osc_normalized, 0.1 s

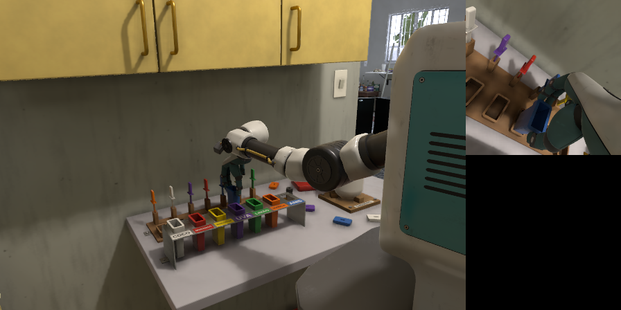R 714 -225 100, 0 0 -100, 99 -17 0, 51, tips 15 11 125, 23 76 126, 6 77 125, -10 40 66, -21 39 59. Base. Camera -98 406 517, 75 -59 -28, -62 -78 -3

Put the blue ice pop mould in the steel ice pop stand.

[0.001, 0.000, 0.016, 0.000, 0.000, 0.000, 0.32, 0.009, 0.091, -0.025, -0.003, -0.038, -0.009, 0.000, -0.041, -0.012, 0.000, -0.004, -0.012, -0.001, 0.000, -0.006, 0.000, 0.000, 0.000]
